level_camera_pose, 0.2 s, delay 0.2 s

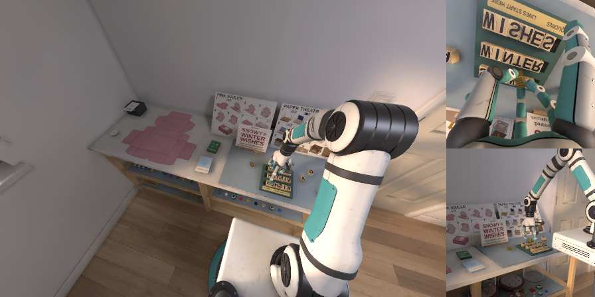R 314 749 443, -1 100 -7, -60 5 80, 23, tips 0 -20 147, 99 -32 140, 10 14 146, -12 17 148, -100 -33 140. Base. Camera 828, 0 78 62, 100 0 0
R579687361499600493440505580023t500500500i500500500m500500500r500500500l500500500 B500500500

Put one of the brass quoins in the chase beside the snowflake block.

R568690370496599487495513599008t500506497i497501502m498498499r504492496l497499498
